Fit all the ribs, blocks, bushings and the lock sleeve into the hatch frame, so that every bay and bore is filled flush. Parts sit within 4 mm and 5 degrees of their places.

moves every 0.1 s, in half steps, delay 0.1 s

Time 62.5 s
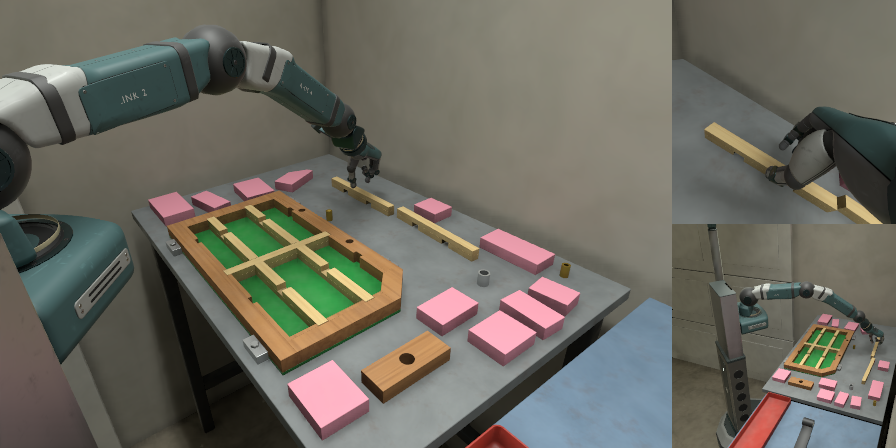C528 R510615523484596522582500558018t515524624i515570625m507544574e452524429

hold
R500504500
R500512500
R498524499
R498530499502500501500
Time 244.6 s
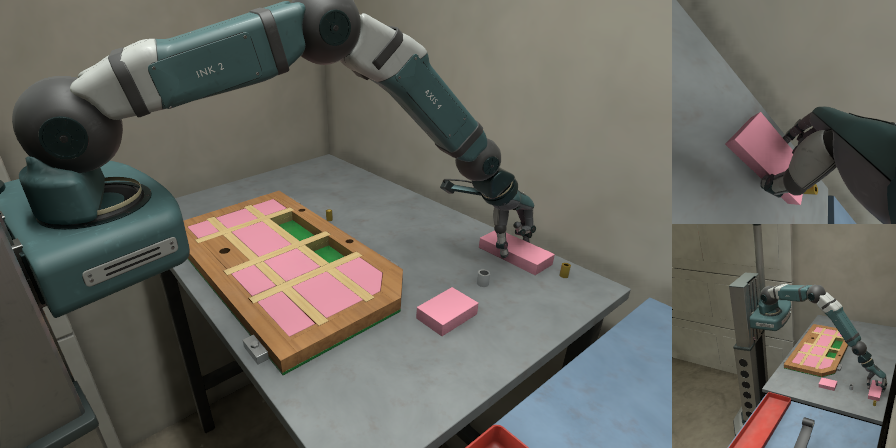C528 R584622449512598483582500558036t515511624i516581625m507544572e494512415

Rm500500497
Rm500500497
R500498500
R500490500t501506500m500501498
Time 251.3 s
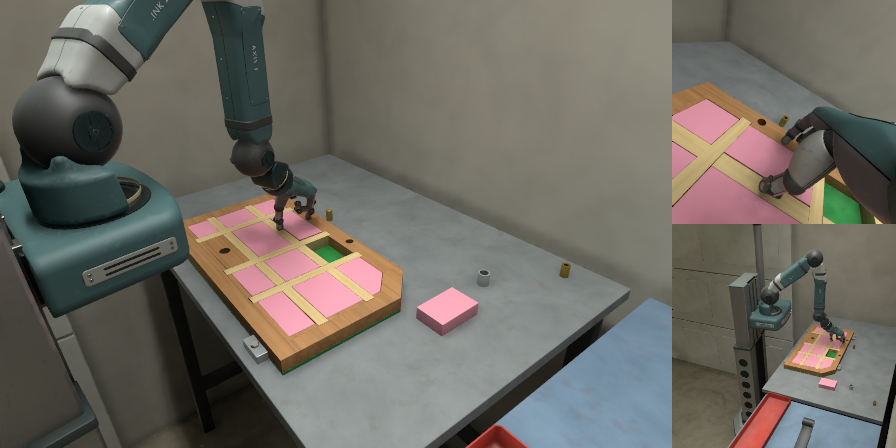C528 R471617477484597520581501559041t515507625i516582626m507545567e454479440

Ri499505500
R499500502i499506500
hold
Ri500506500
Ri500501500
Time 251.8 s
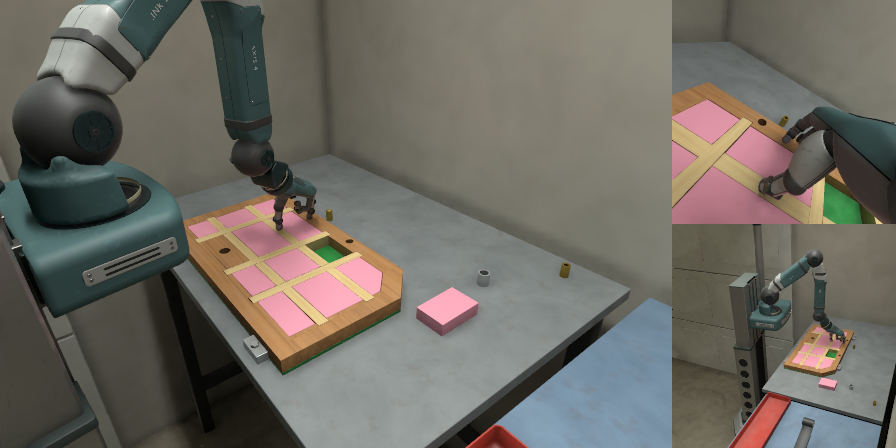C528 R471617477484597520581501559043t516507625i515587626m507545567e454479440

R500500500i500499500
hold
R501498498t500494500i500506500m500500502
R505486494502504501500m500499505
R514476485502508501500m500499505
R533468463504518502500i500500499m500499505
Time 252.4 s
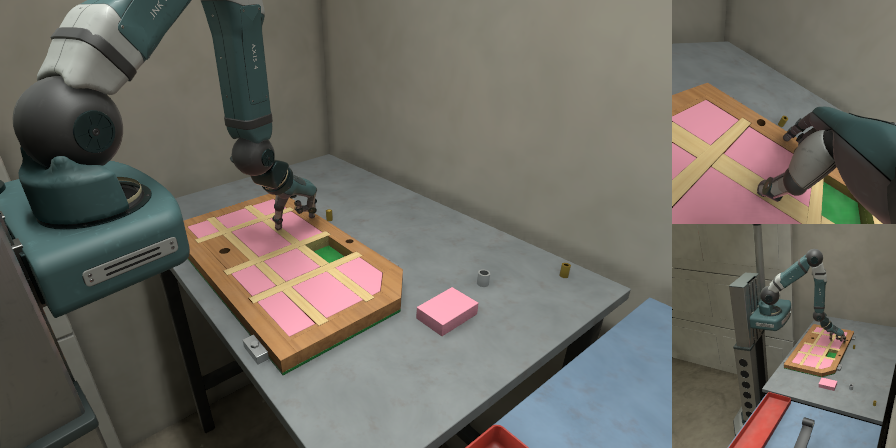C528 R471616477484596521582501558050t515503625i515592626m507544569e453478439

R555468440506528501500
R574480420508538502500
R584494407510546503500
R589500403510548503500
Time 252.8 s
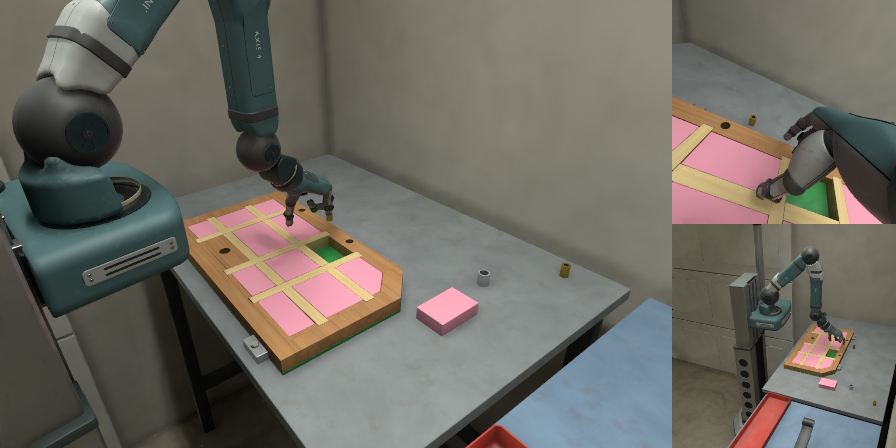C528 R482610465487595528591500541051t516502625i515592625m507543574e458473430

R590502399511548501500
R591502397512548499500m500500501
R591502397512548499500
R590502399510546498500
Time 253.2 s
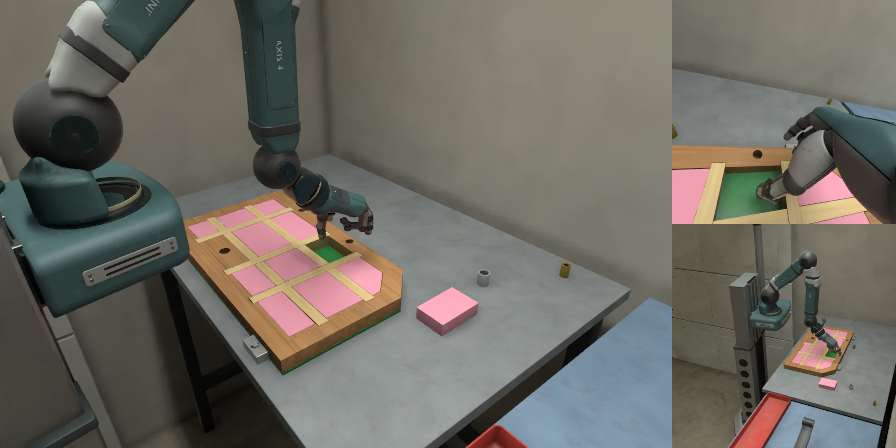C528 R501610445498592539600499505051t516501625i515592625m507543574e469475418

R588502398510544498500
R589502396510542498500
R589502396511540496500
R588506400509538495500
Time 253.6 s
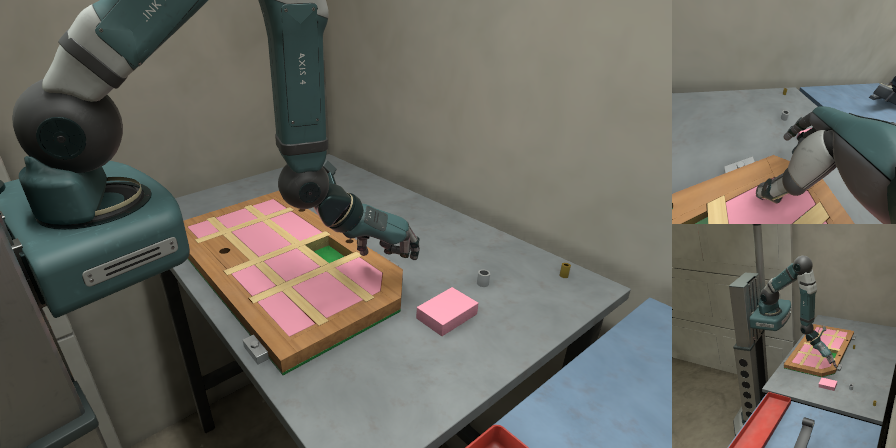C528 R520610425513588545596500473051t516501625i515592625m507543574e478477404

R580514407509534495500
R561524427506526496500
R540530448504516497500
R520522472502510496500
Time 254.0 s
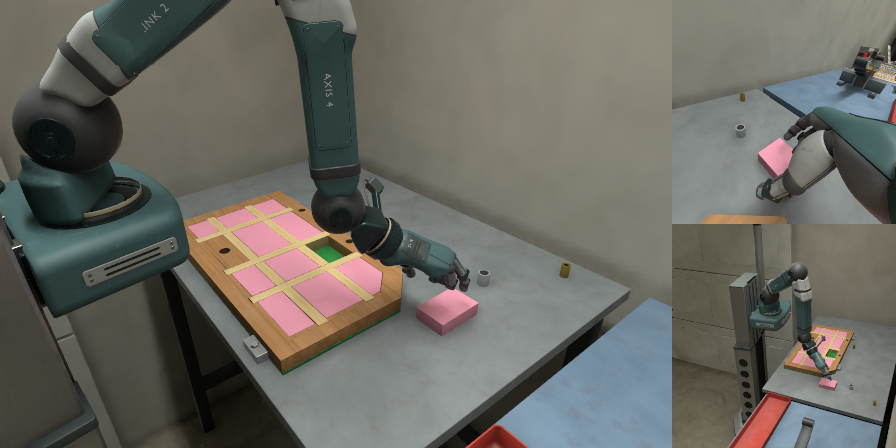C528 R537613407526585546587500450051t516501625i515592625m507543574e484483393

R508510488501504498500
R503502495
hold
hold
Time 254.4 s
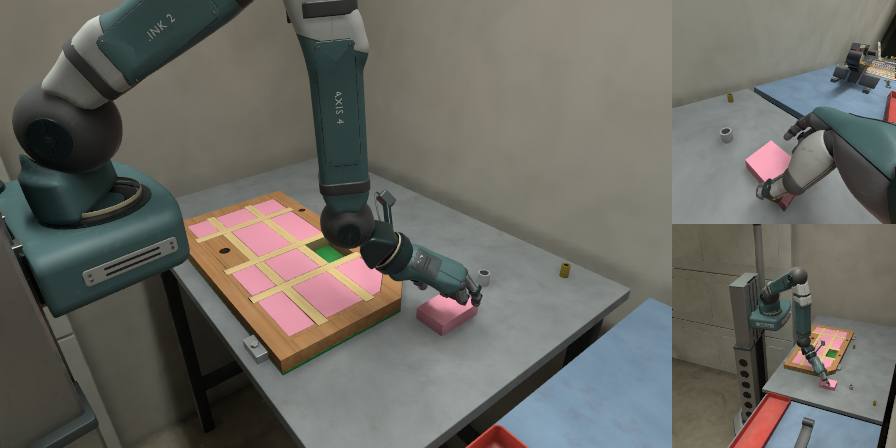C528 R540616403529584546585500447051t516501625i515592625m507543574e487486391

hold
R500506500
R500512500
R498522499
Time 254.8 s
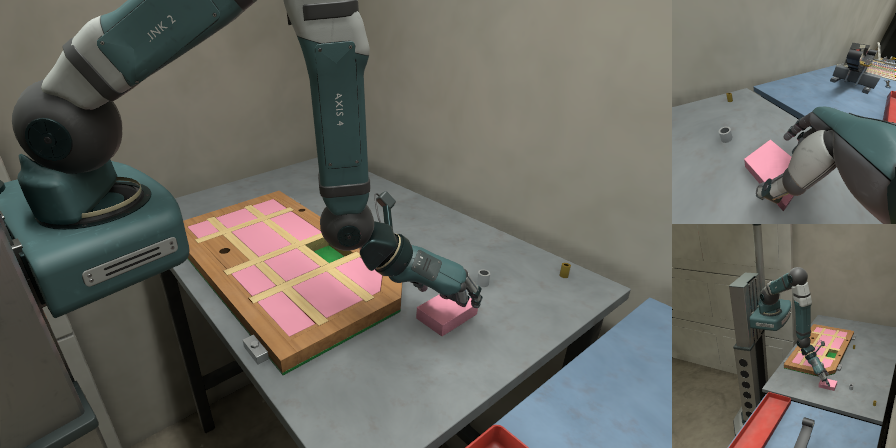C528 R540617403529584546585500447051t516501625i515592625m507543574e487487391

R498530499
R498530499
R500522500
R500512500
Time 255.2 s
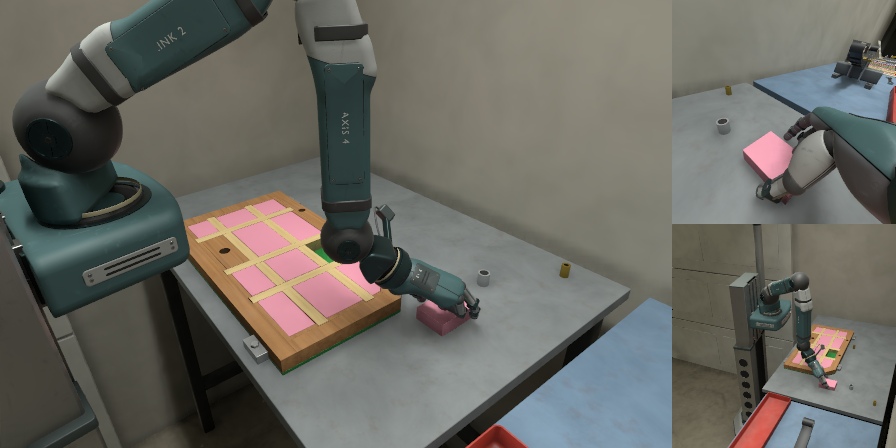C528 R539622403529584546585500447051t516501625i515592625m507543574e490492391

hold
hold
Rt499504500i500493501
hold
Rt500504500i500494500
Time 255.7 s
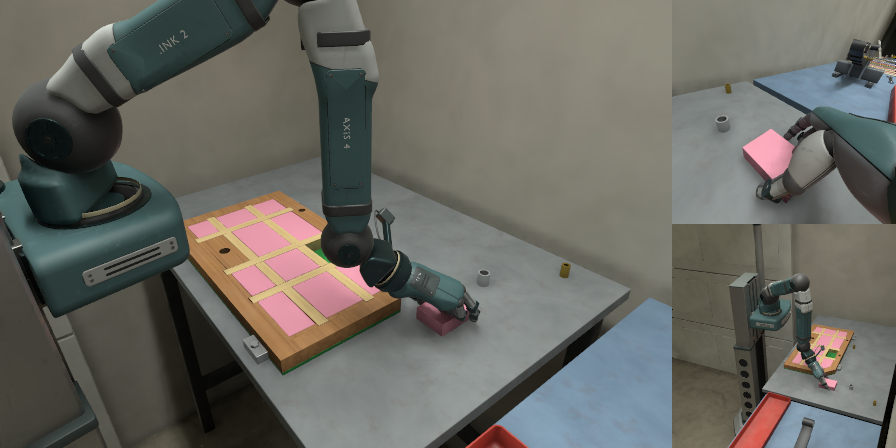C528 R540623403529584546585500447050t515502625i515591625m507543574e491493391

Rt500504500i500497500
Rt500504500i500497500
Rt500504500i500495500
Rt500499500i500501500
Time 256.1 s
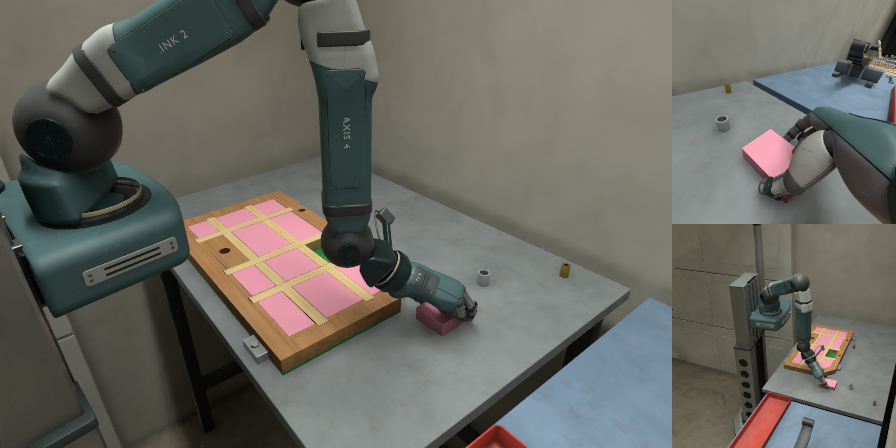C528 R540623403529584546585500447042t515507625i515584626m507543574e491493391

Rt500503500i500497500m500500499
Rt500504500i500496500m500500497
hold
Rt501505500i501495500m500500497
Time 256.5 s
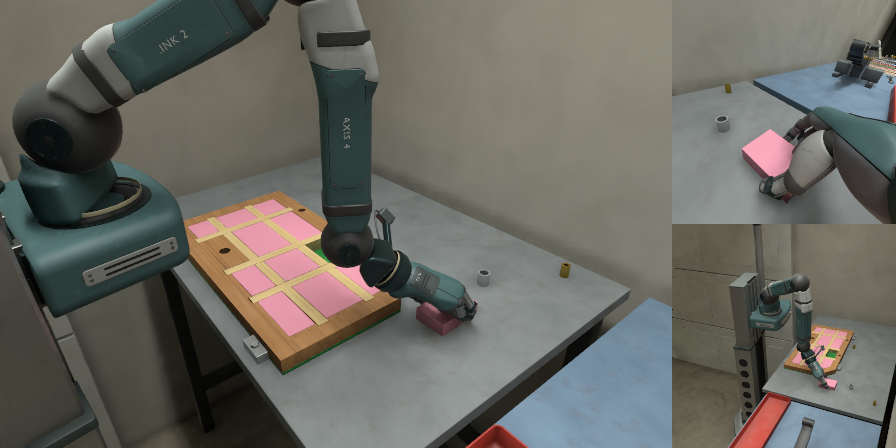C528 R540623403529584546585500447041t515508625i515583626m507543573e491493391

Rm500500497
Rm500500497
R500500500497498501500t500505500i500495500m500500497
R503498499492492503500m500500497
R506498501485486504500
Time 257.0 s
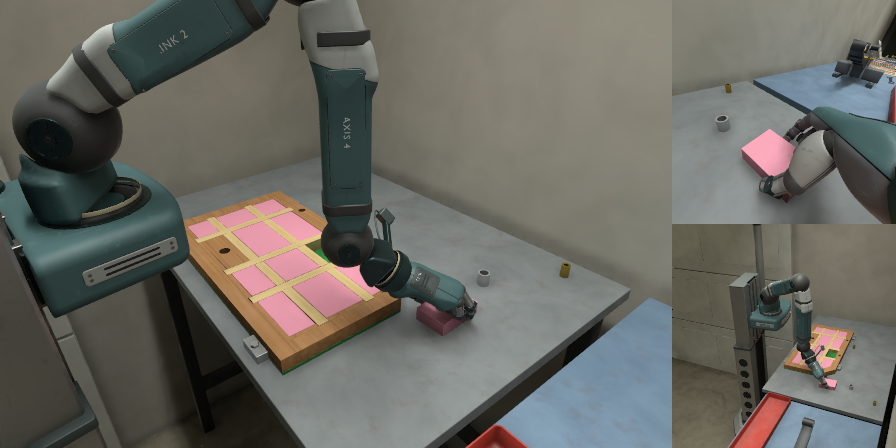C528 R539623403529584545585500447040t515508624i515583626m507543569e491493391

R508498502480482504500
R508496502478478505500
R508498502477478507500
R506498501479478508500
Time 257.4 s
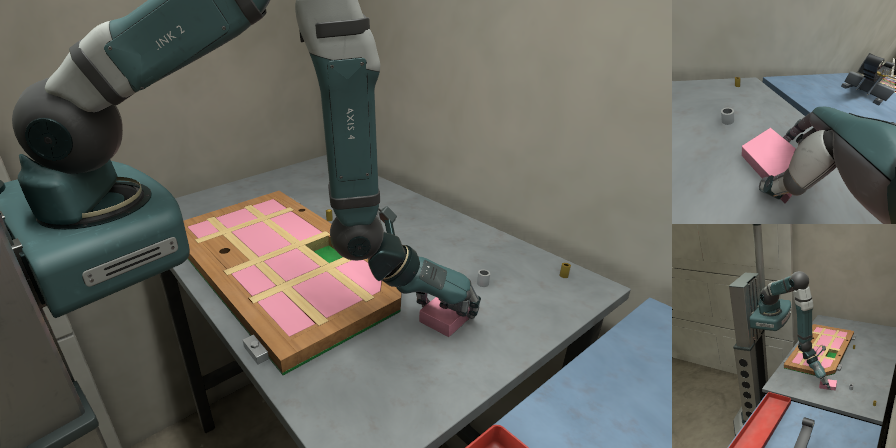C528 R541623403520591537591496459040t515508624i515583626m507543567e490491392

R508498502480476506500
R508498502478476505500
R505498503480476506500
R505498503480476506500
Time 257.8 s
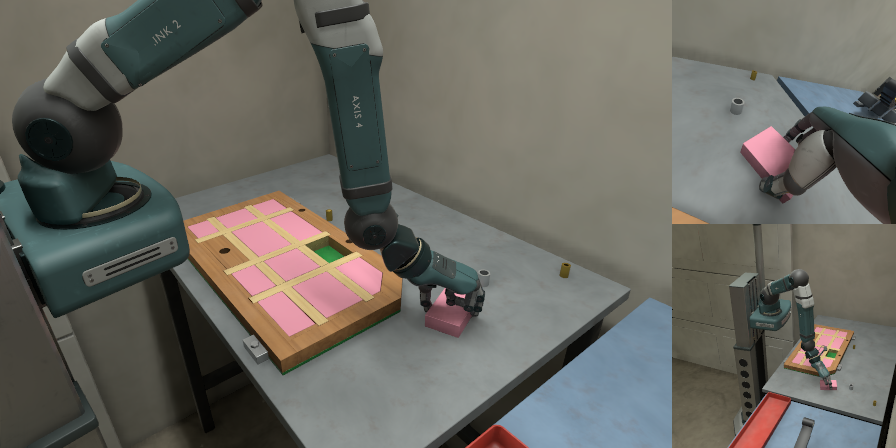C528 R542623403510597524597495477039t515508624i515583626m507543567e488489392

R508498502480476506500
R508498502480476506500
R505498503482476505500
R504500502485480504500
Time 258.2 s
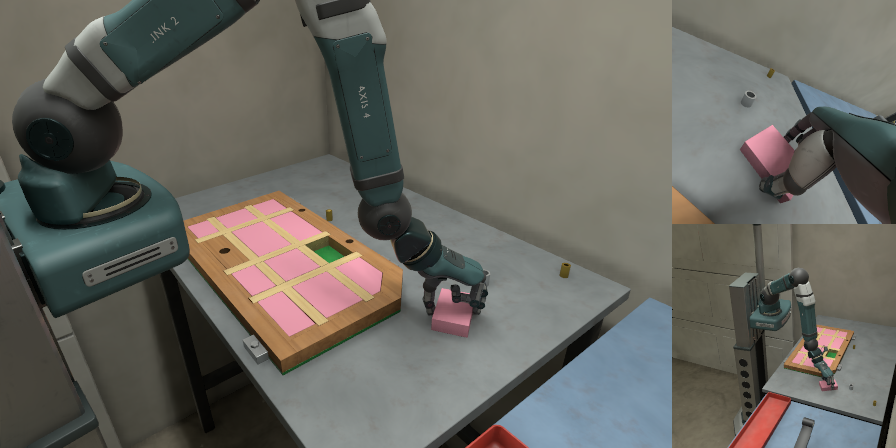C528 R543623402503599510600498496039t515509624i515582626m507543567e487487393

R504500502492488503500
hold
hold
R498500499500500500500
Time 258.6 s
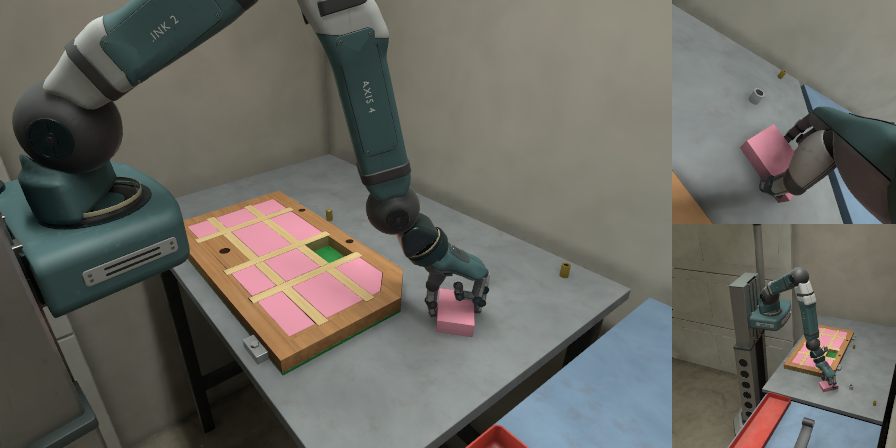C528 R544623403500600503600500506039t515509624i515582626m507543567e487487393

hold
R501500498
Rt500504500m500501500
Rt500501500i500499500m500501500
Rt500499500i500501500m500499500
Rt500497500i500503500m500499500
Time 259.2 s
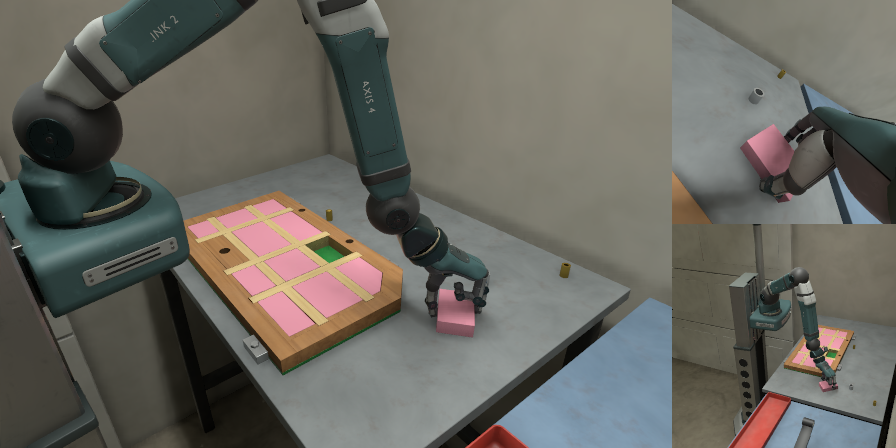C528 R544623402500600502600500506040t515508624i515582626m507544566e487487393

R500500500502502501500t500496500i500504500
R500500500507510499500
R498498499514520498500t500499500i500503500m500500504
R497498496519526498500i500502500m500500505
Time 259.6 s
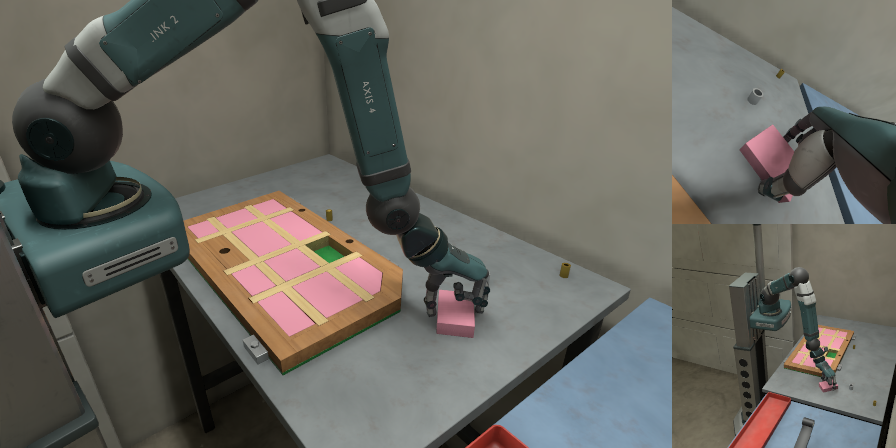C528 R544623402500600505600500502045t515505624i515586626m507543566e487487393

R497498496521528499500t500499500i500503500m500500506
R499500497521526499500t500499500
R499500497516522499500m500501503
R498500499510512498500
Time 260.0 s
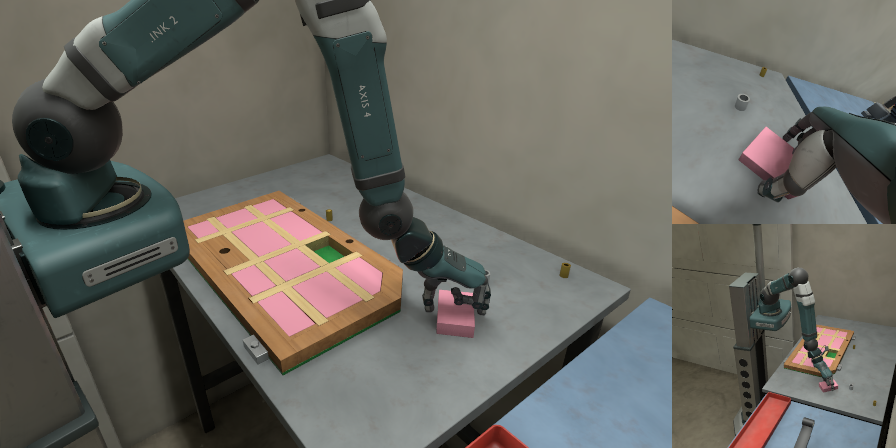C528 R543622402504598519598500482047t515504624i515589626m507543573e487487392

R498500499503504499500
hold
Rt500504500i500497500
R502498501500500500500
Rt500504500
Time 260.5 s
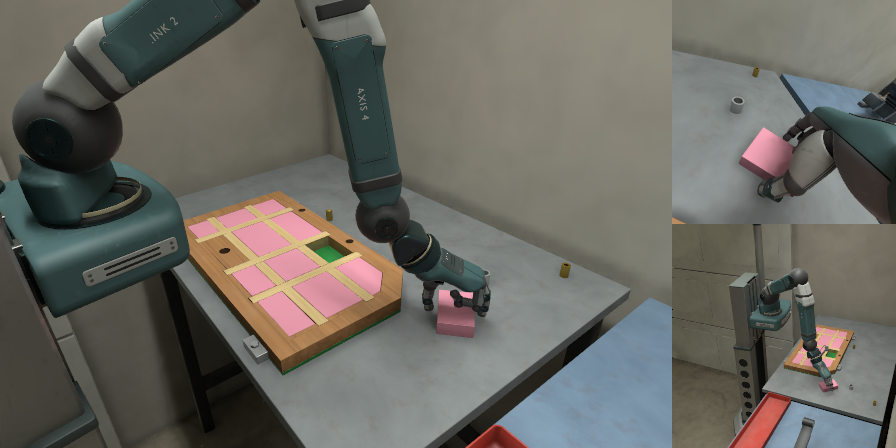C528 R543623402506597523597500477047t515505624i515589626m507544574e488487392

R500500500t500504500i500497500
Rt500504500
Ri500497500
Rt500504500i500497500
Ri500497500
Rt500503500i500497500
Rt500501500i500498500
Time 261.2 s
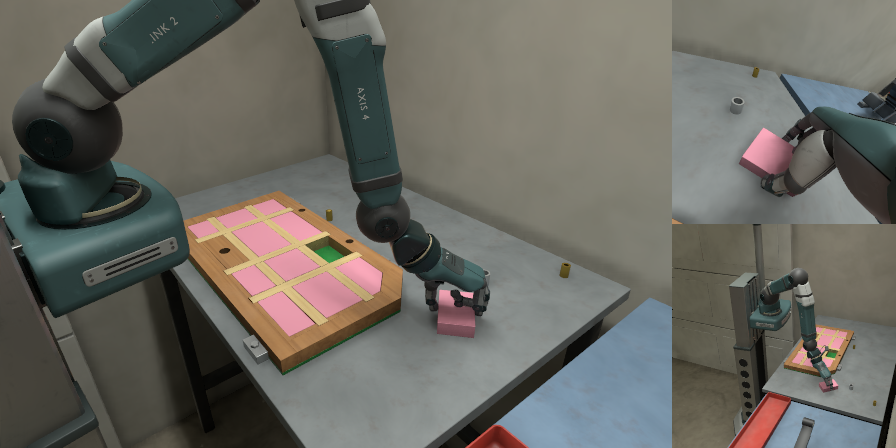C528 R543622402506597523597500477037t515512625i515583626m507544574e488487392

Rt500504500i500496500m500500497
hold
Ri501496500m500500497
Rt501505499i501495499m500500497
Rm500500497
R500498500m500500497
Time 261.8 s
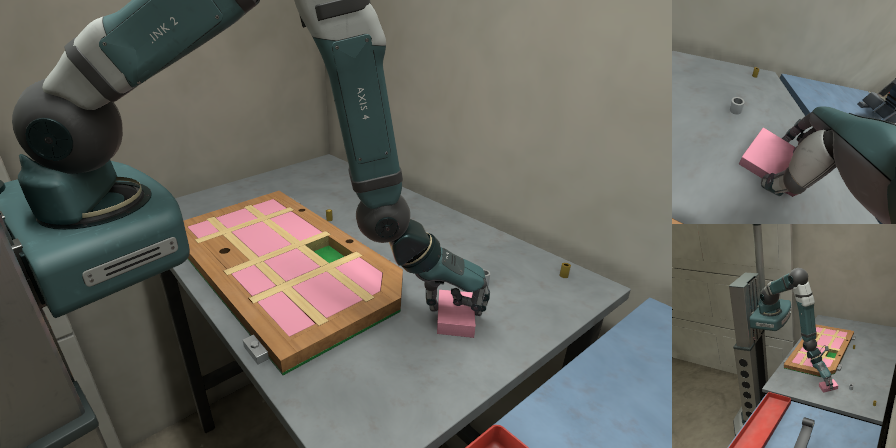C528 R543622402506597523597500477036t515512624i516582625m507544570e488487392

R500488500t500505500i500495500m500500497
R500472500
R496446503
R489426510499496502500
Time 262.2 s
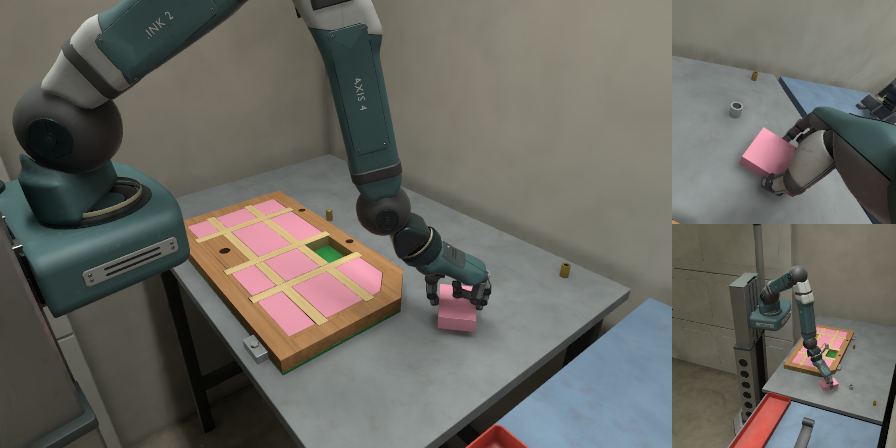C528 R543618402506597523597500477036t515512624i515582625m507544567e486485392

R468432529496488503500
R447452550496480505500
R425476573493472505500
R409494588490464506500
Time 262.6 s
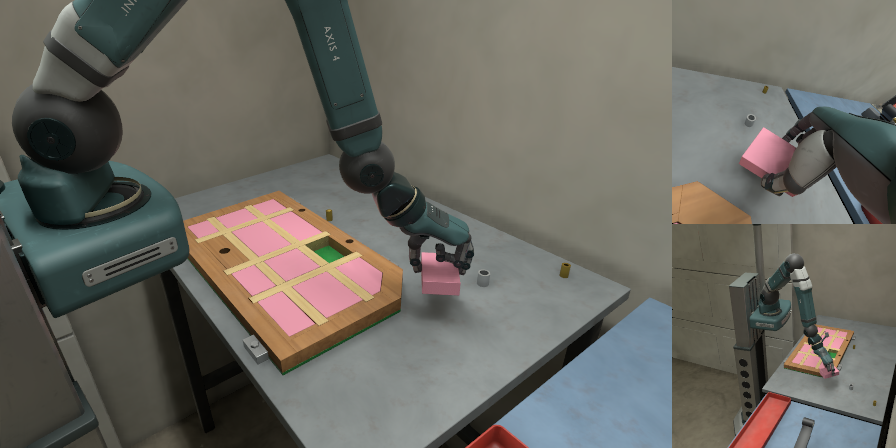C528 R535605410502598520599501487036t515512624i515582625m507544566e475473394

R403500596489460508500
R400500598489458508500
R399500600490454506500
R399500600491452505500
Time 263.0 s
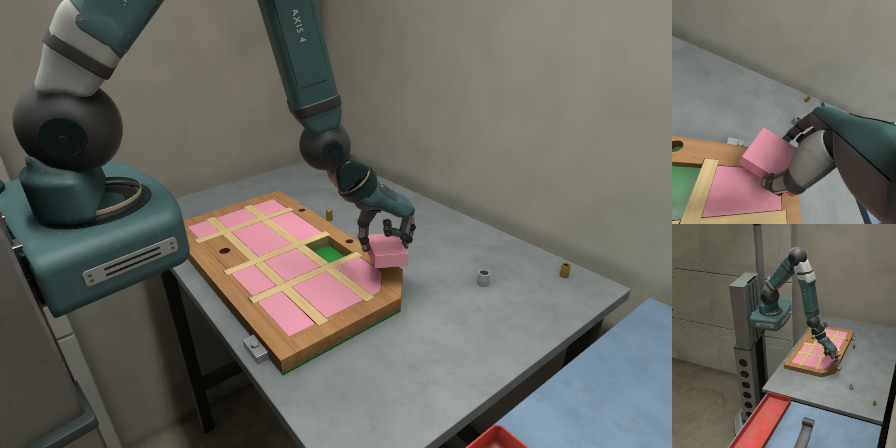C528 R513605429492599511598506518036t515512624i515582625m507544566e467468404

R400502598491452505500
R404504594491454505500
R424514575494462504500
R447524555495474502500
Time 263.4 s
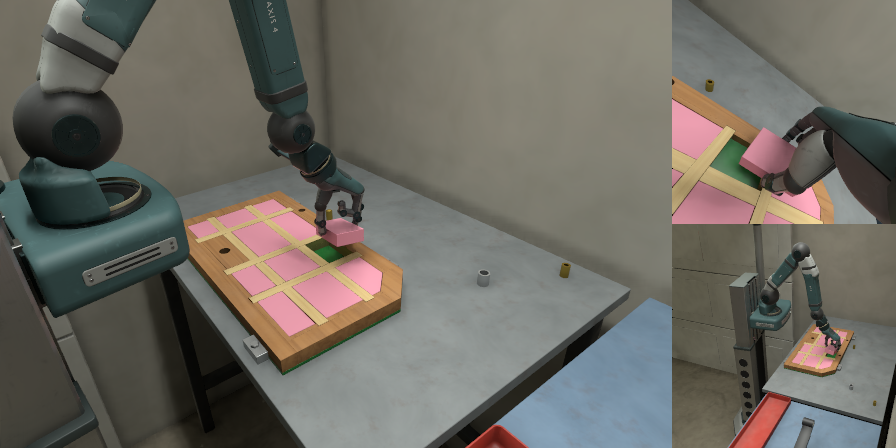C528 R493605448487599500586511549036t515512624i515582625m507544566e458465415

R471520533499486502500
hold
R496502505
hold
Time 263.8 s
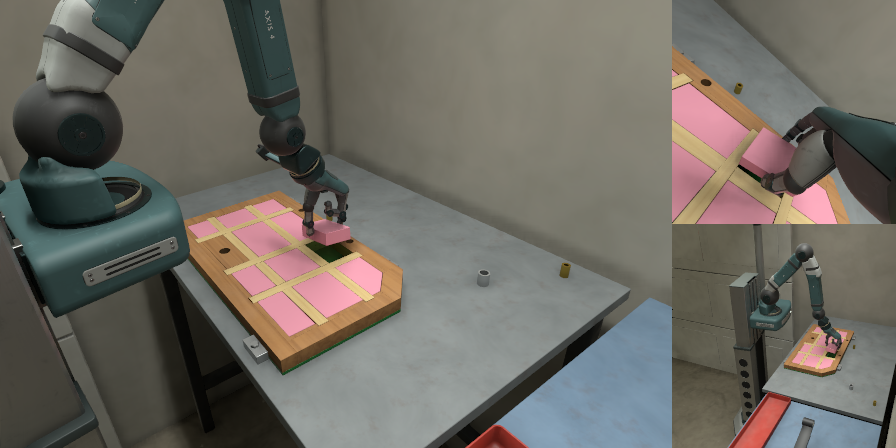C528 R488609453487599497581512557036t515512624i515582625m507544566e457468421

R499500502
hold
R500500500499500502500
R499508502
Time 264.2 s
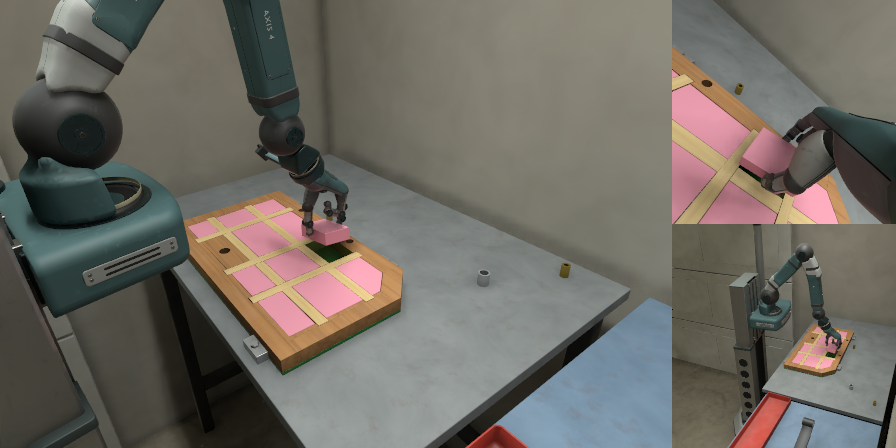C528 R488609453487599497581513557036t515512624i515582625m507544566e457468421

R499518502
R501520498
R501518494497500501500
R503514493
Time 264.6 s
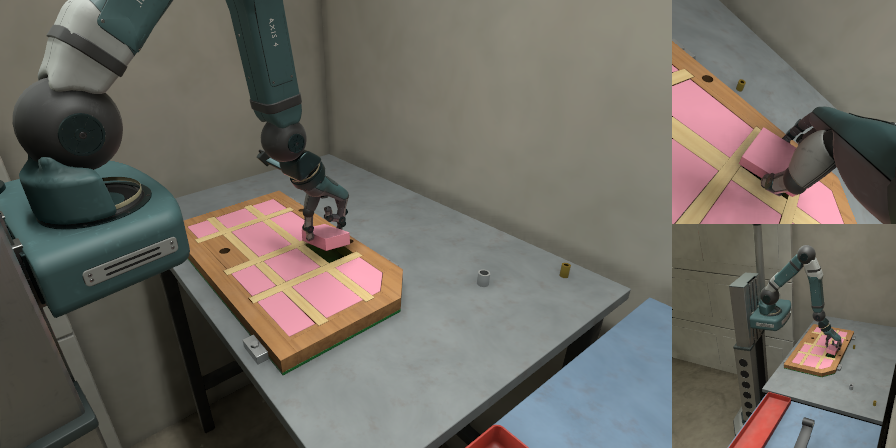C528 R488612453486599497581514557036t515512624i515582625m507544566e459470423

R503510493
R503508495
R503506495
R504504495
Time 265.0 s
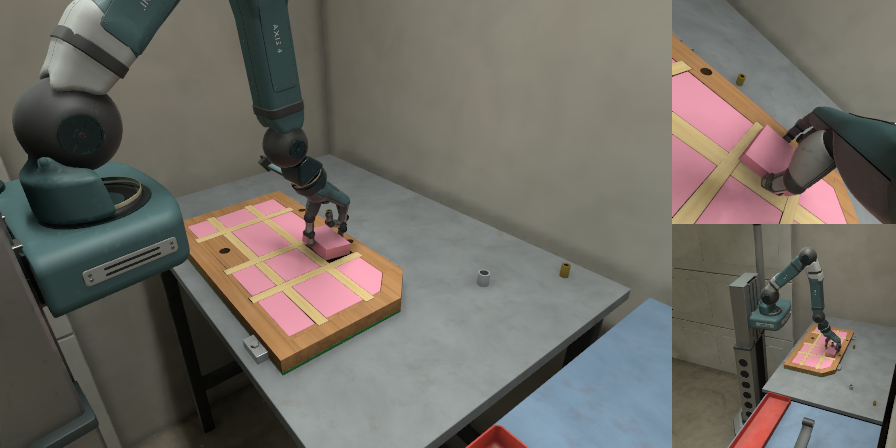C528 R488614451486599496581514556036t515512624i515582625m507544566e462472424

R505502494498500499500
R505502494
R504504495
R506504501
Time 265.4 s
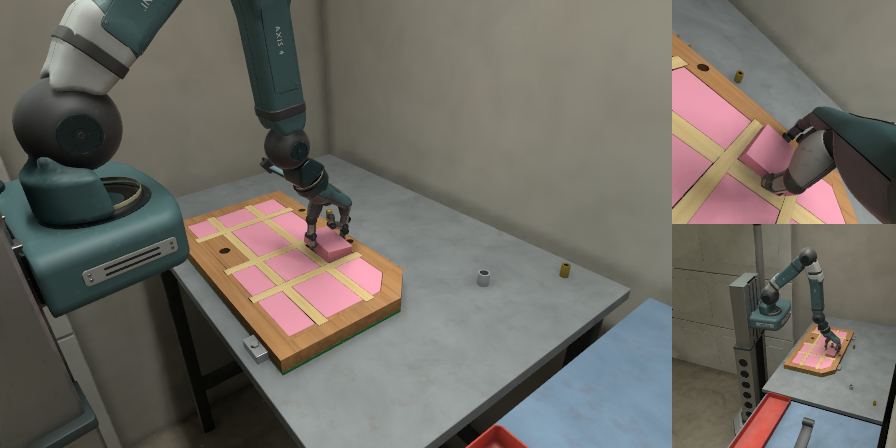C528 R489615450486599495581514556036t515512624i515582625m507544566e462472423

R508504506501500498500
R504504506505500494500
R497504501509500491500
R496506500507500490500
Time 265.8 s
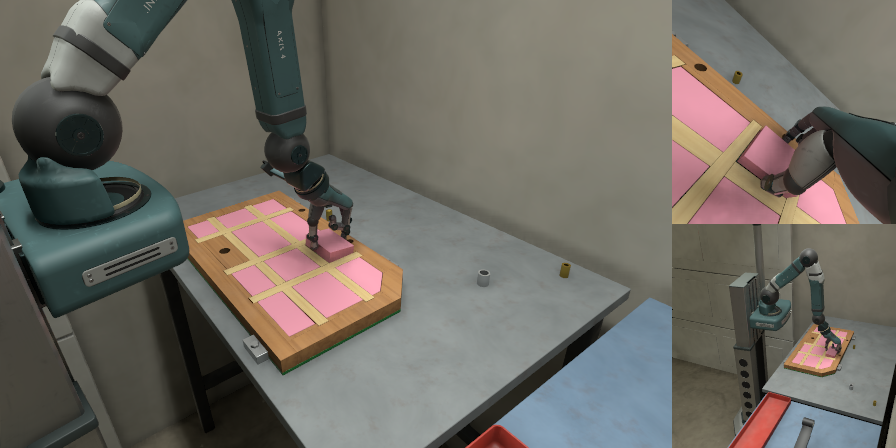C528 R490616451489599497582511557036t515511624i515581625m507544566e463474424

R496506498506500492500
R495506497505500494500
R495506497505500494500
hold
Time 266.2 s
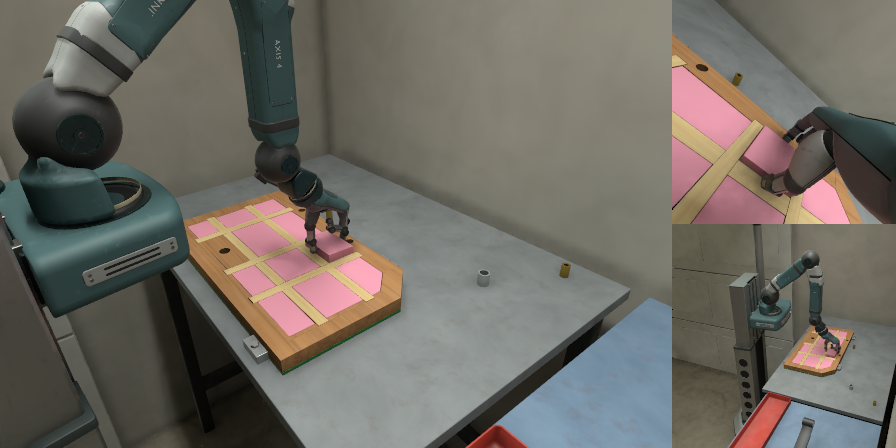C528 R489617451495600502582503557036t515512624i515581625m507544566e465476426

hold
R498502499500500500500
hold
hold
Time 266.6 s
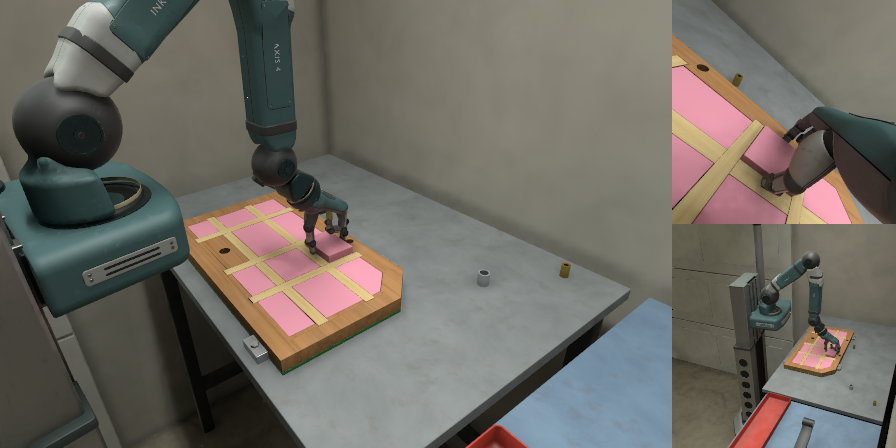C528 R489617451496600503582501557036t515512624i515582625m507544566e466477426

Rt501504500i500497500
Rt500501500i500499500
Rt500499500i500501500
Rt500497500i500503500
Rt500496500i500504500
Rt500497500
R502500501
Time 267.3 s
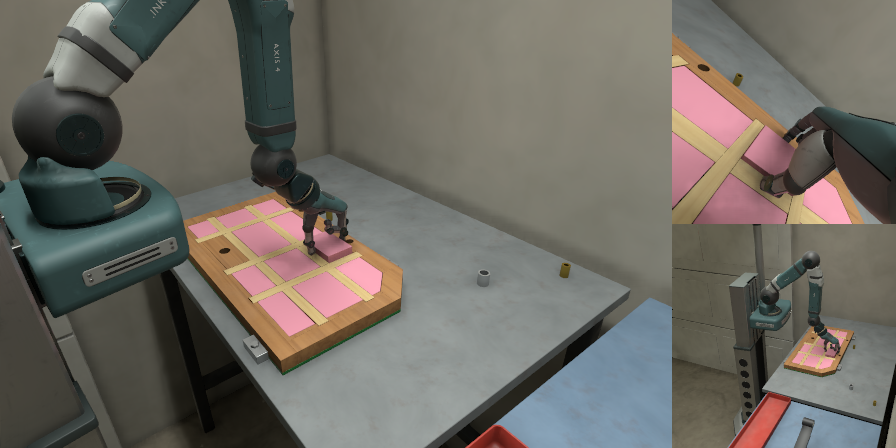C528 R489617451496600503582501557040t515509624i515584625m507544566e466477426

Ri500504500
Ri500504500
Ri500501500m500500502
R500498500m500500503
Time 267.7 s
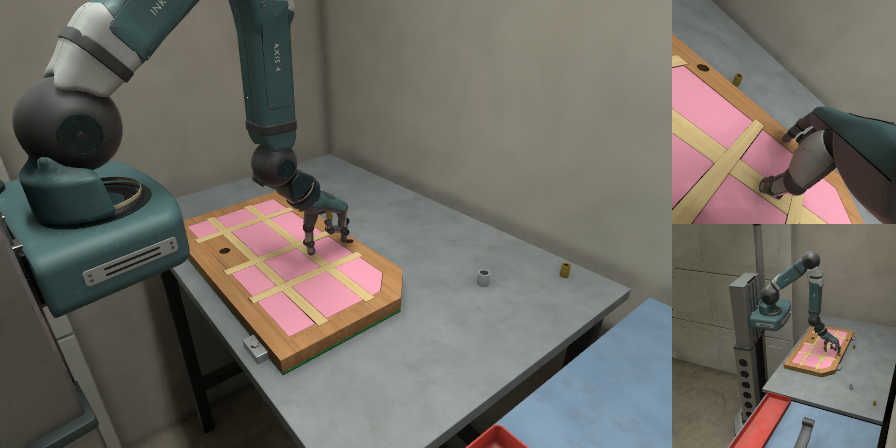C528 R489617451496600503582502557043t515508624i515587625m507544567e465477426

Ri500499500m500500505
Rm500500505
Ri500499500
Rm500500503
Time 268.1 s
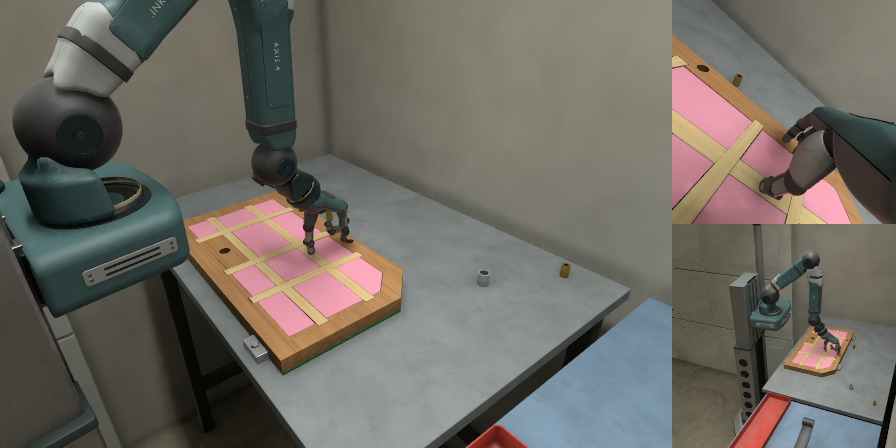C528 R489617451496600503582502557043t515508624i515587625m507544572e465476426

R500498500t500505500i500494500
R507488499500502500500t500511500i500488500
R520476496500504500500t500511500i500488500
R548468492500508500500t500510500i500488500
R578466486498514499500t500509500i500495500
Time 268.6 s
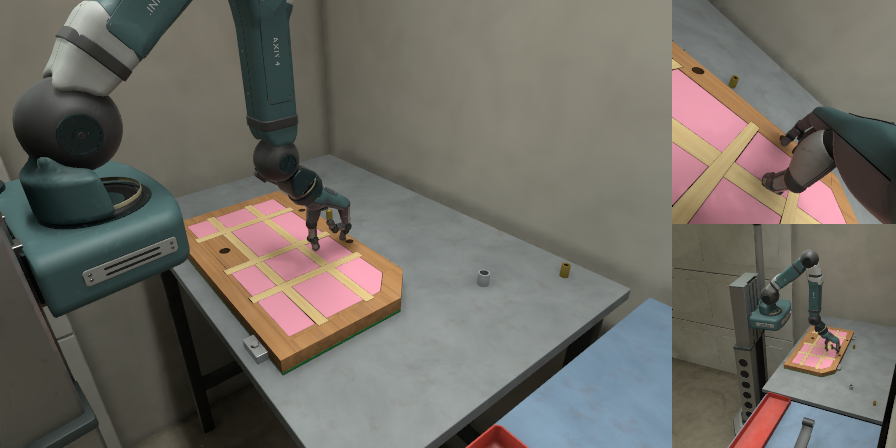C528 R491615451496600503583502556029t515516625i515576625m507544574e464474424

R603476480498518499500t500503500i500495500
R618492476499518497500t500503500
R627500474499518497500i500497500
R628500473498516499500t501505499i501494499m500500497
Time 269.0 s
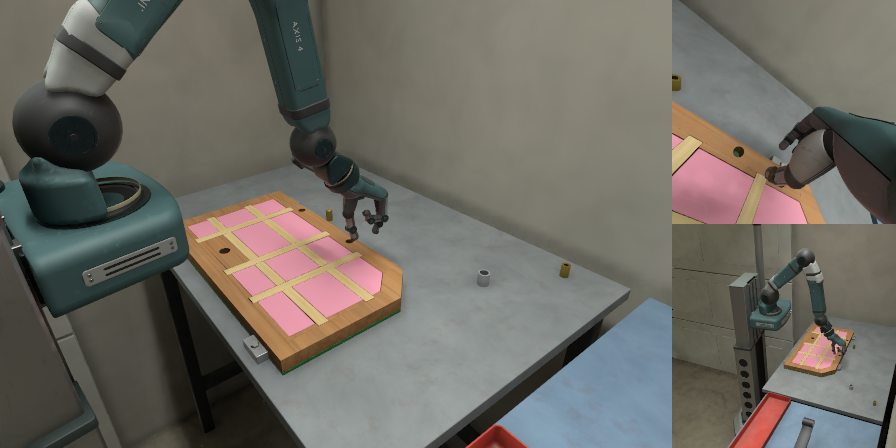C528 R512610447497600503589501546019t515523625i515569625m507544574e467473416

R628500473496514498500t500502500i500498500m499500500
R628500473497512496500i500501500
R627500472499512497500
R626500474499512497500m500500501
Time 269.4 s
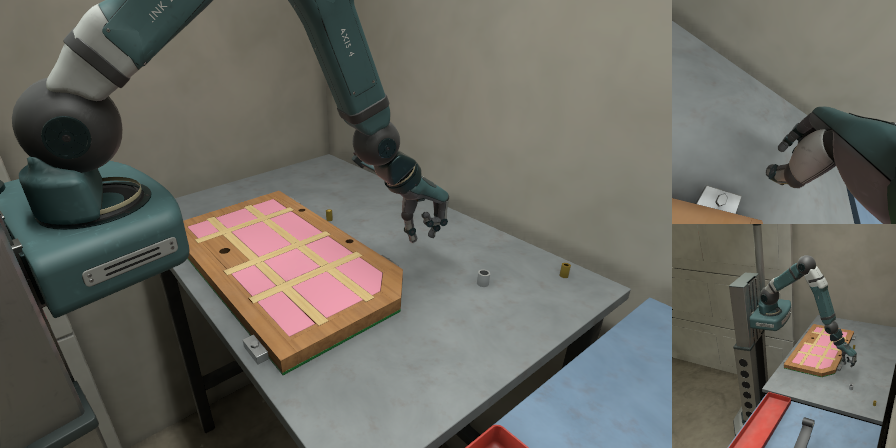C528 R539610442498600501593502535014t515526624i516567625m506544574e477479412

R626500474499510497500
R627500474497508496500
R627502474497506496500
R625502475499506497500
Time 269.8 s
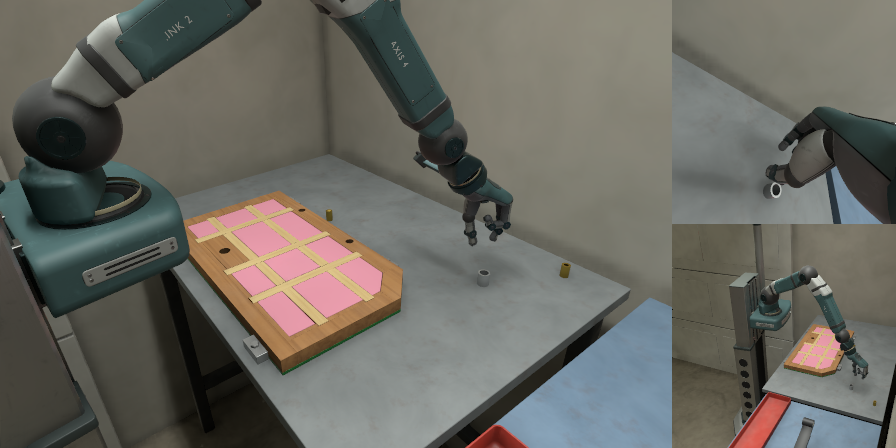C528 R567610437498600500596501528016t515525625i516568625m506544574e486490408

R620504475499506497500
R612510478499504497500
R586522483499504497500
R556530489
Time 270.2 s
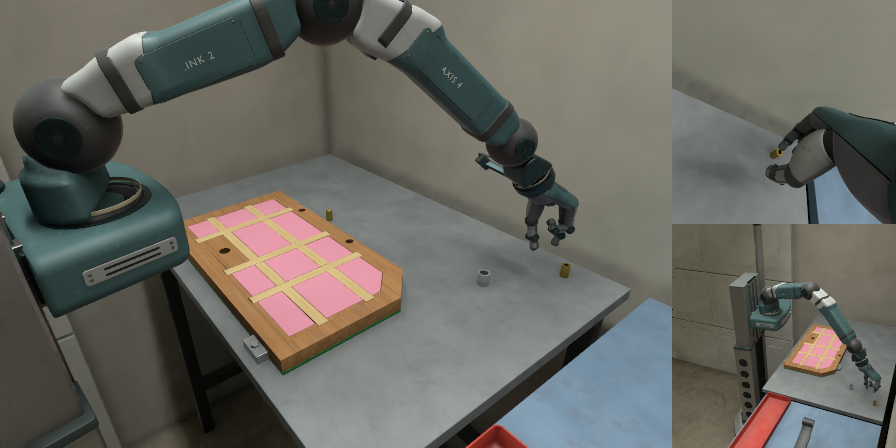C528 R593611432499600499597501524016t515525625i516568625m506544574e496508405

R529522494
R512510499
hold
hold
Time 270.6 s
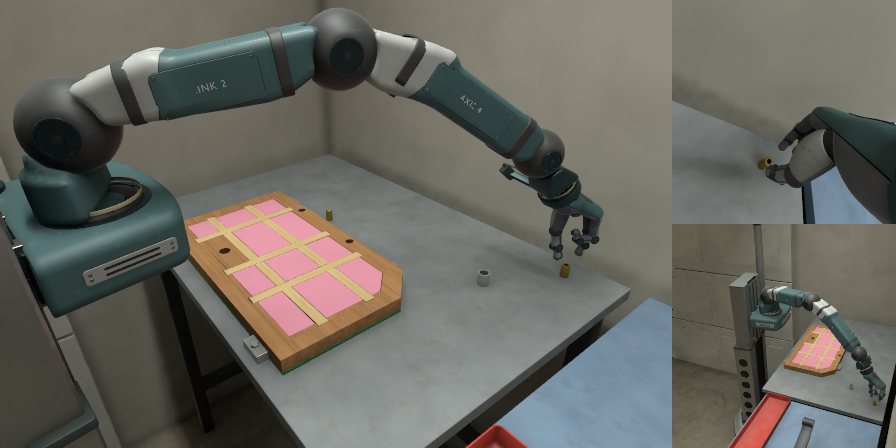C528 R601615430499600499597501523016t515525625i516568625m506544574e499519404

hold
R500504500
R500512500
R500524500
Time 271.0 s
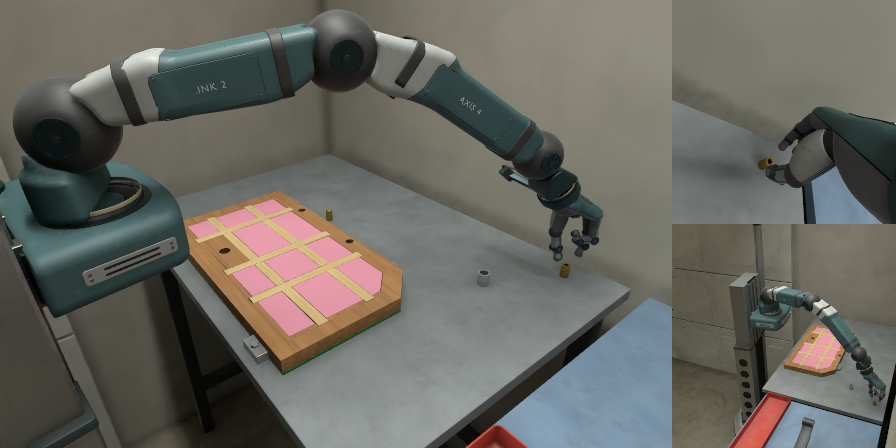C528 R601616430500600499597500523016t515525625i516568625m506544574e499520404

R500530500
R500530500
R500522500
R500512500
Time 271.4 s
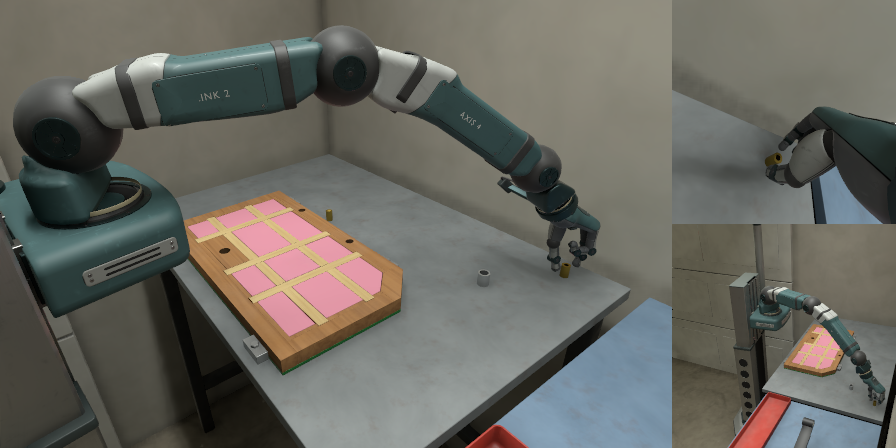C528 R601622430500600499597501523016t515525625i516568625m506544574e499524405

hold
hold
Rt500506500i500496500
hold
Rt500506500i500496500
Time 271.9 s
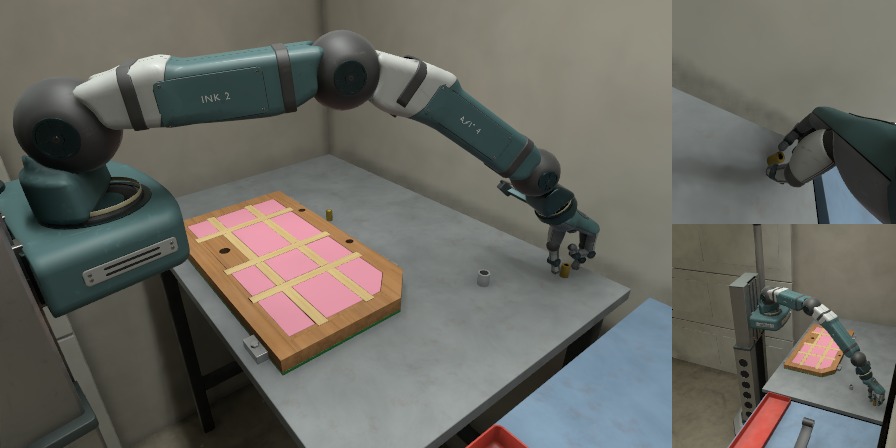C528 R601623430500600499597500523012t515528625i516567625m506544574e500526405

Rt500505500i500495500
Rt500505500
Rt500505500i500495500
Rt500501500i500499500
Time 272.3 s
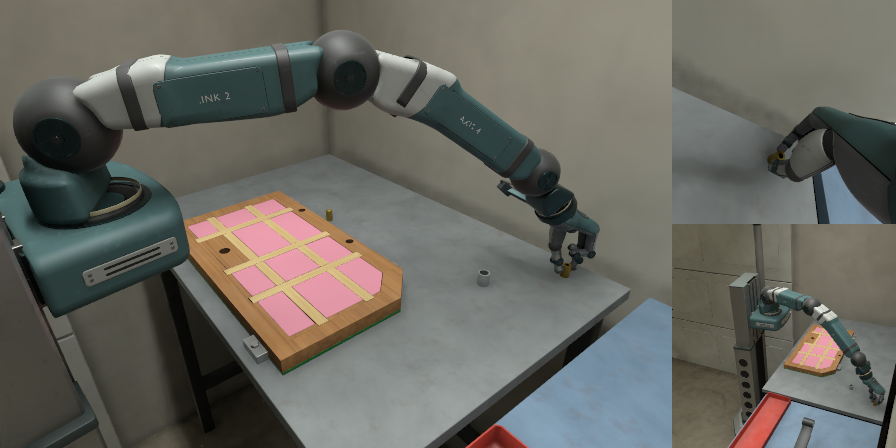C528 R601623430500600499597500523004t515533625i516562626m506544574e500526405

Rt500504498i500495498m500500498
Rt501505498i501494498m500500497
Rt501507498i501493498m500500497
Rm500500497
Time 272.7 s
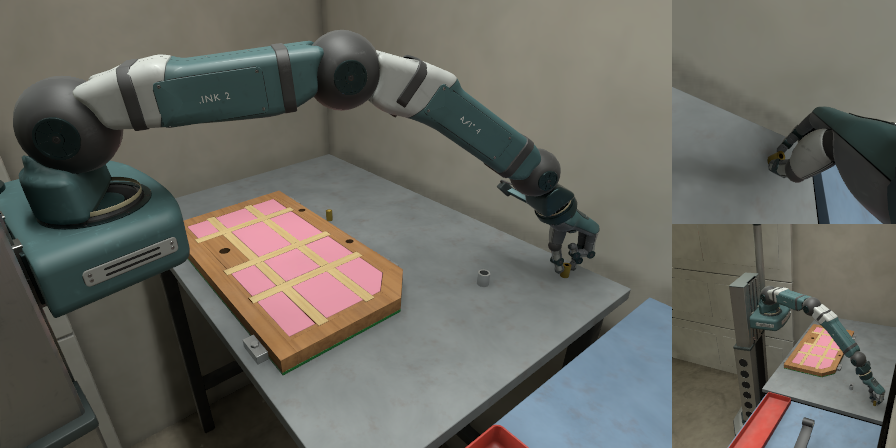C528 R601623430500600499597500523003t515534624i516561625m506544572e500526405

Rm500500497
Rm500500497
R500498500
R500488500m500500497
R498474499
